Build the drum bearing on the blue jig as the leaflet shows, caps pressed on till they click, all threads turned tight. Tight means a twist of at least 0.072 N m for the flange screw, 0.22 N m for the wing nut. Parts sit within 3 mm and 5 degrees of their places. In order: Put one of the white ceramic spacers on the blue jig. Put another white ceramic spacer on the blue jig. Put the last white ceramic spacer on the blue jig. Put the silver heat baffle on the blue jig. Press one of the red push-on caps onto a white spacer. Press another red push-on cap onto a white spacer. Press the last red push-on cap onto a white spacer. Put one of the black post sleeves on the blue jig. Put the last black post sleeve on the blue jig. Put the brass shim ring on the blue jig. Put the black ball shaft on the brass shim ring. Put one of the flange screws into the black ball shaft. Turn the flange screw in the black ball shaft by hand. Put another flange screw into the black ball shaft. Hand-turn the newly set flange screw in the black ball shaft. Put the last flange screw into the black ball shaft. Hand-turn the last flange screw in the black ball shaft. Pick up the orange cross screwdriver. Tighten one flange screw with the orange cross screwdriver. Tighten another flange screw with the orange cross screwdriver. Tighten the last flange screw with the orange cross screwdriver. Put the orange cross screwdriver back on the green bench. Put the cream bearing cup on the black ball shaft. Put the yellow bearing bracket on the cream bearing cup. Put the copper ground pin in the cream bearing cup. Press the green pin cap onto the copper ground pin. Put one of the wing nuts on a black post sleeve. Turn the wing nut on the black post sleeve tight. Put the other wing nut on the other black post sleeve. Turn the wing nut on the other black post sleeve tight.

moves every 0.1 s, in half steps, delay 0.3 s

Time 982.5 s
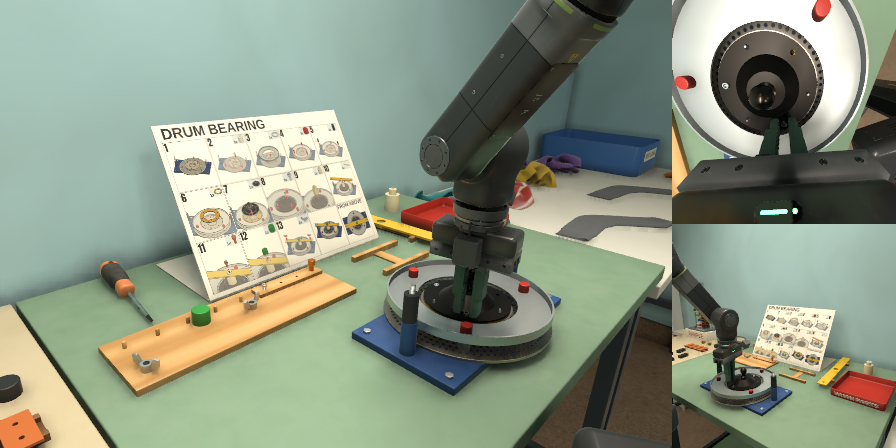C521 R550590393500600500588500452012e563452346

R500498498500434500500
R500498498500476500500
hold
hold
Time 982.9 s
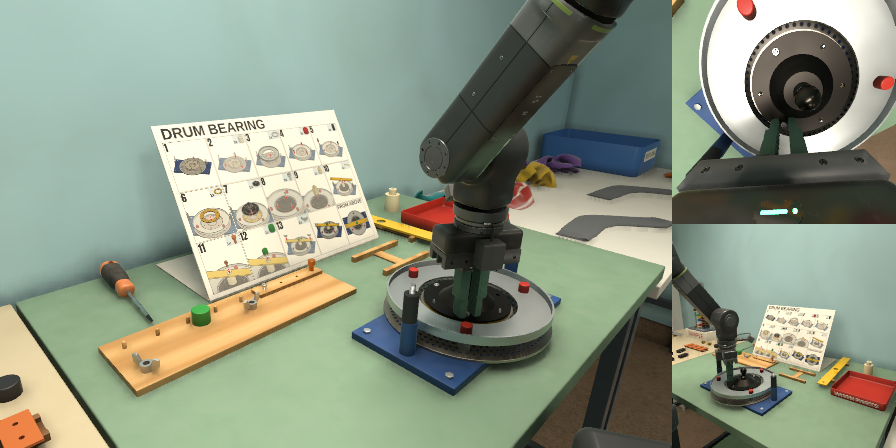C521 R550590393500600500596500530012e563453346

hold
R500500498500546500500
R500500498500592500500
R500500498500608500500
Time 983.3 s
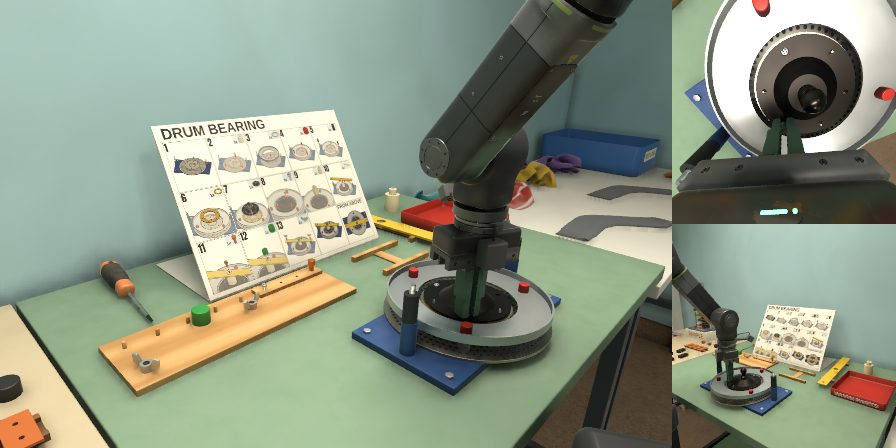C521 R550590393500600500594500534007e563453346

R500500498500610500500
R500500498500610500500
R500500498500610500500
R500500498500608500500
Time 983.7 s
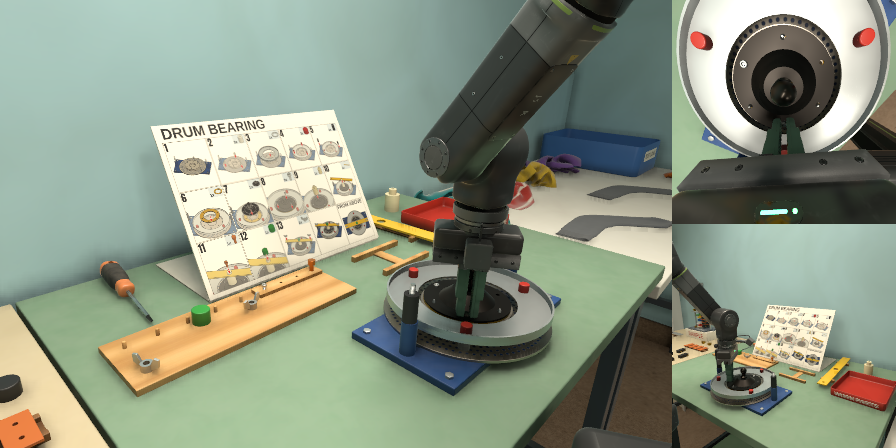C521 R550590393500600500595500470007e563453346

R500500498500608500500
R500500498500610498500
R500500498500610498500
R500500498500610500500
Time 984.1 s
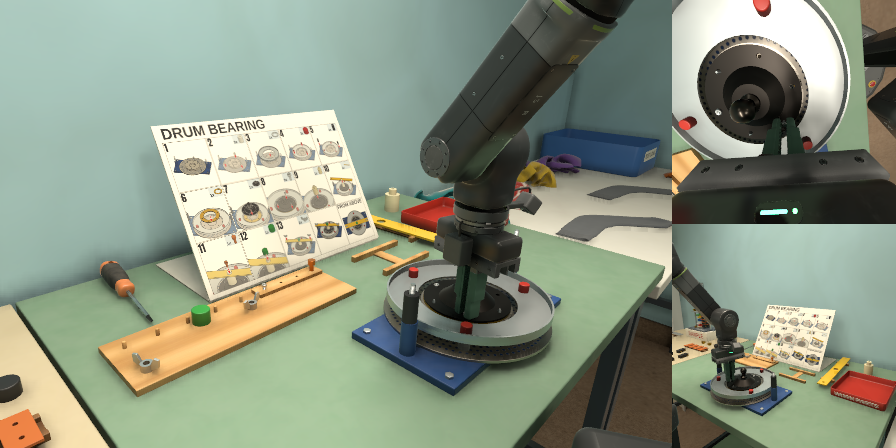C521 R550590393499600500542500409007e563453346

R500500498500610502500
R500500498500608500500
R500500498500608500500
R500500498500610500500
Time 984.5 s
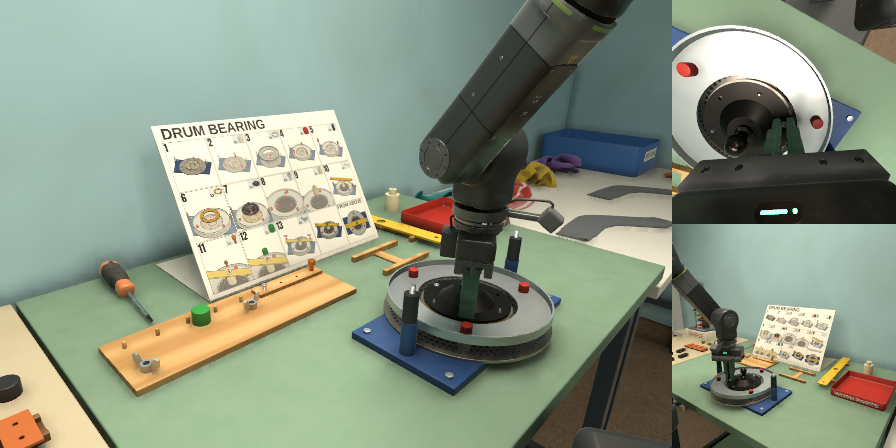C521 R550590393500600500461500408007e563453346

R500500498500610500500
R500500498500610500500
R500500498500610500500
R500500498500608500500
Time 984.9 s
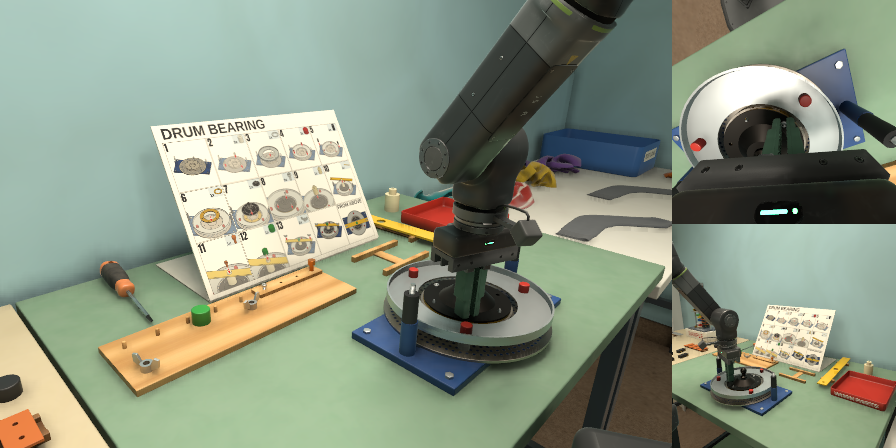C521 R550590393500600500406500467007e563453346

R500500498500608500500
R500500498500610500500
R500500498502610500500
R500500498502610500500
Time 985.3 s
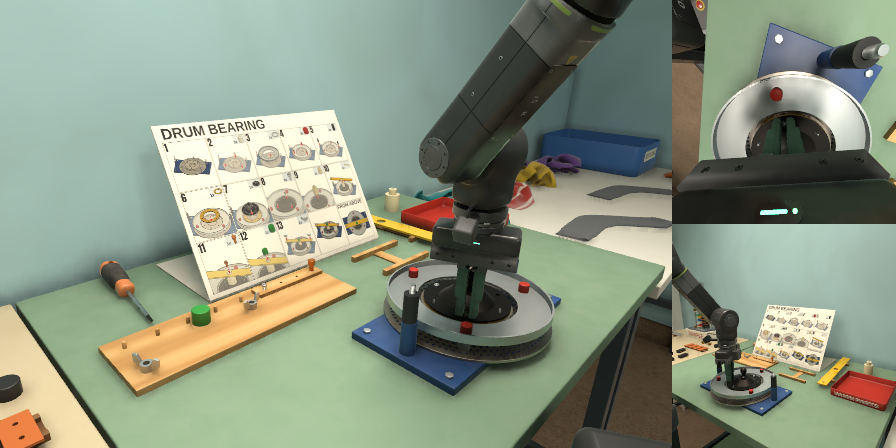C521 R550590393500600500412500547007e563453346

R500500498500610500500
R500500498498610500500
R500500498500602500510
R500500498500562500506
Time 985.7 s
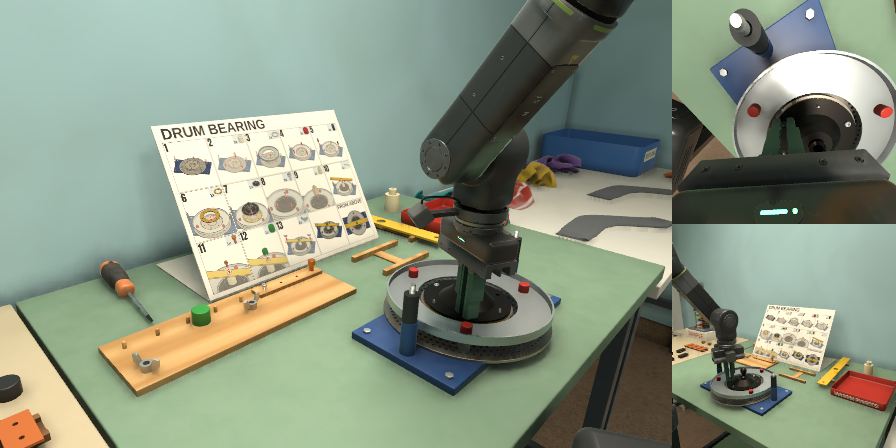C521 R550590393500600501476499597007e563453346

R500500498500522500500
hold
R502500502502492500500
R502498502500452500500
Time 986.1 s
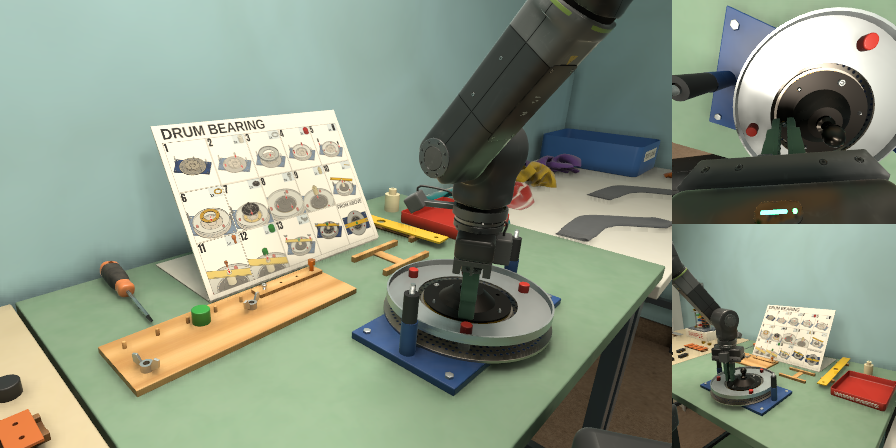C521 R550590392500600499534500594015e563453346

R502494500500412500500
R500496500500394500500
R500498500500390500500
R500500500500390500500
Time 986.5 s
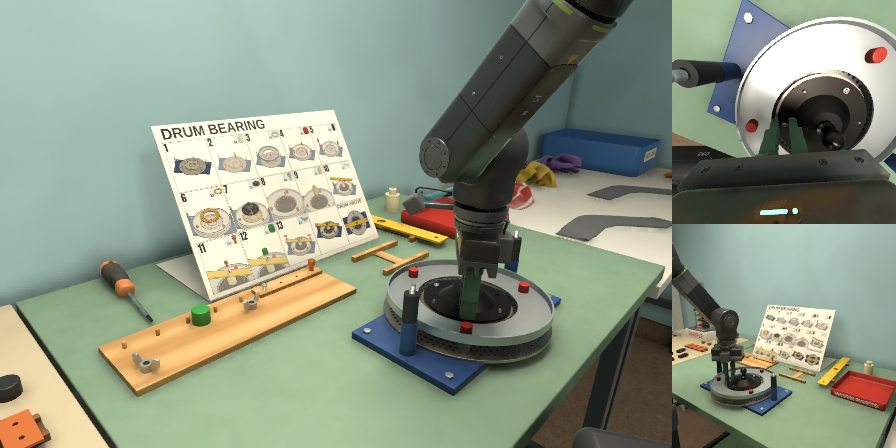C521 R550590393500600500511500599013e563453346

R500500498500390500500
R500498498500390500500
R500498498500390500500
R500500498500392500500
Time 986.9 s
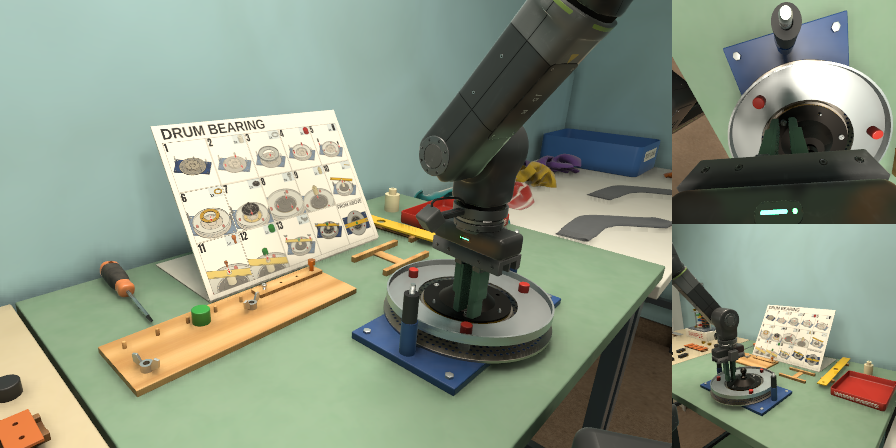C521 R551590393500600500434500575013e563452346

R500500498500392500500
R500498498500390500500
R500498498500390500500
R500500498500390500500
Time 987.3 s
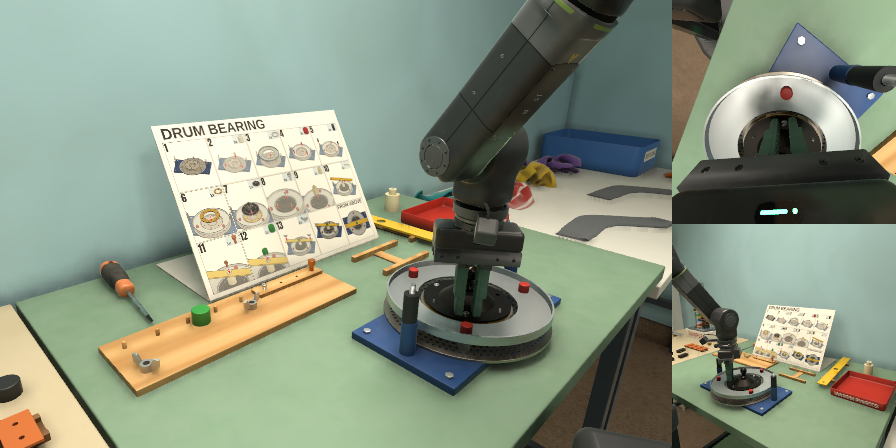C521 R551590393500600500400500502013e563452346

R500500498500392500500
R500498498500392500500
R500500500500390500500
R500500500500390500500
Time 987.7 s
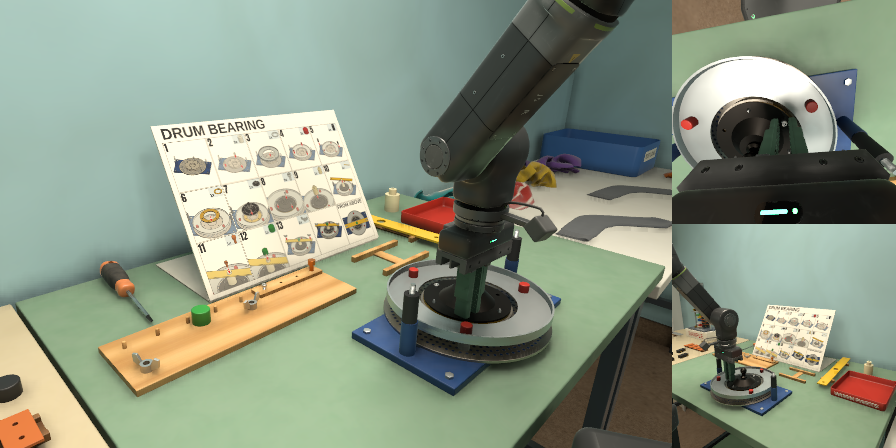C521 R551590393500600500431500427013e563452346

R500498498500390500500
R498498498500390500500
R498500498500392500500
R500502498500392500500
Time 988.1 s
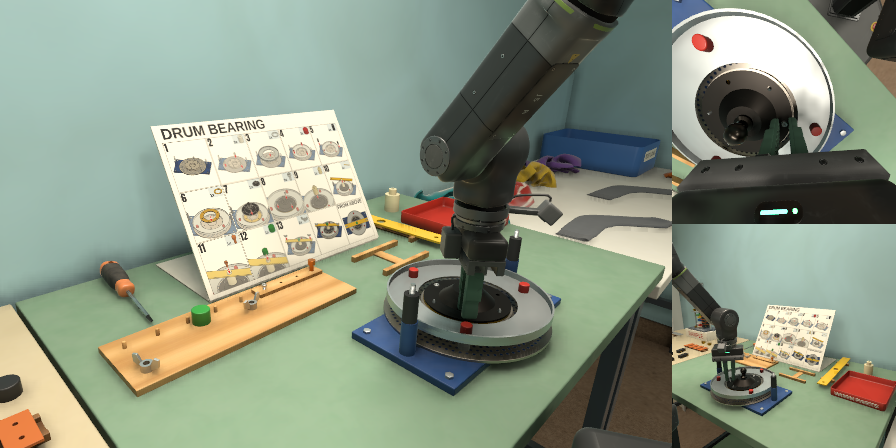C521 R551590393500600500507500400013e563452346

R500502498500390500500
R500500498500390500500
R500500498500390500500
R500500498500392500500
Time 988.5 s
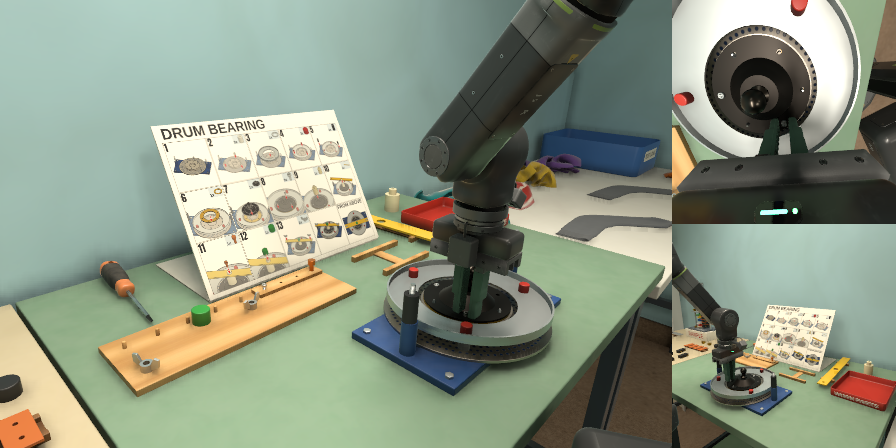C521 R550590393500600500579500438013e563452346

R500500498500398500487
R500500498500436500500
hold
hold
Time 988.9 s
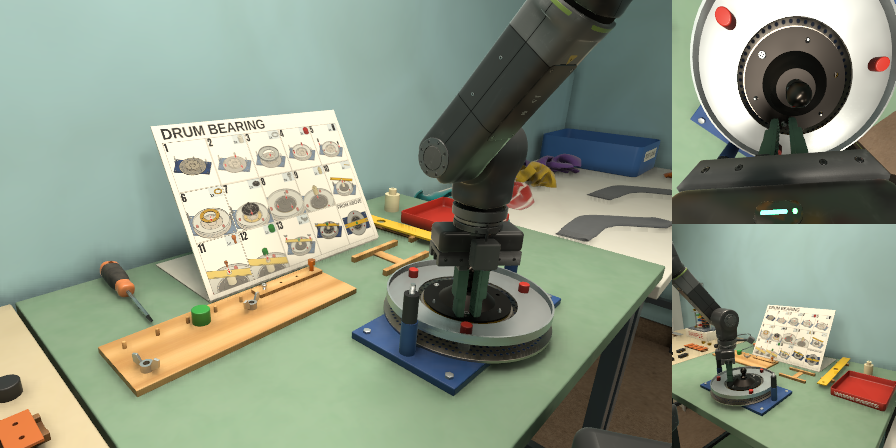C521 R550590393500600500599500516013e563453346

R500498500500508502500
R500498500502550502500
R500498500502594500500
R500498500500614500500
